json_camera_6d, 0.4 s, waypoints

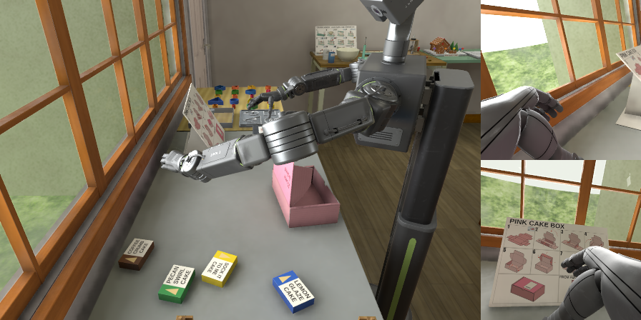R 82 -212 1456, -45 89 -7, -88 -43 18, 81, tips 13 -10 103, 17 89 104, 3 89 105, -11 91 103, -24 88 86. L -187 21 1049, -6 38 92, 83 54 -17, 66, tips 13 0 105, 18 -79 105, 3 -79 105, -11 -79 102, -23 -80 90. Base. Camera 706, -2 -88 -48
{"right": {"position": [0.082, -0.212, 1.456], "rotation": [-0.130, -0.140, -0.982, -0.884, -0.432, 0.178], "gripper": 0.081, "thumb": [0.013, -0.010, 0.103], "index": [0.017, 0.089, 0.104], "middle": [0.003, 0.089, 0.105], "ring": [-0.011, 0.091, 0.103], "little": [-0.024, 0.088, 0.086]}, "left": {"position": [-0.187, 0.021, 1.049], "rotation": [0.559, -0.755, 0.343, 0.827, 0.537, -0.167], "gripper": 0.066, "thumb": [0.013, 0.000, 0.105], "index": [0.018, -0.079, 0.105], "middle": [0.003, -0.079, 0.105], "ring": [-0.011, -0.079, 0.102], "little": [-0.023, -0.080, 0.090]}, "base": [0.000, 0.000, 0.000]}

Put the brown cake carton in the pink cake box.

{"right": {"position": [0.082, -0.212, 1.456], "rotation": [-0.126, -0.136, -0.983, -0.884, -0.434, 0.173], "gripper": 0.080, "thumb": [0.013, -0.010, 0.103], "index": [0.017, 0.089, 0.104], "middle": [0.003, 0.089, 0.105], "ring": [-0.010, 0.090, 0.103], "little": [-0.023, 0.088, 0.085]}, "left": {"position": [-0.197, 0.039, 1.039], "rotation": [0.531, -0.723, 0.442, 0.843, 0.502, -0.191], "gripper": 0.068, "thumb": [0.012, 0.000, 0.104], "index": [0.018, -0.080, 0.105], "middle": [0.003, -0.080, 0.105], "ring": [-0.011, -0.081, 0.102], "little": [-0.023, -0.081, 0.090]}, "base": [0.001, 0.000, -0.001]}
